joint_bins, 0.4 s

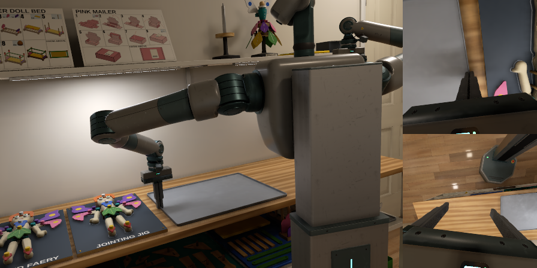R joints 128 72 -96 120 -64 109 -127, 419 -405 1251, 0 0 -100, 0 100 0, 128. L joints 62 70 -92 104 73 -66 52, 489 473 799, 0 0 -100, -25 97 0, 3. Torso joints 772. Base. Camera -920 519 1356, 97 -18 -18, -19 -98 -8

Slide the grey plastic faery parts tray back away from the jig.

128 128 128 128 128 128 128 255 129 117 130 128 125 122 138 0 128 128 128 128
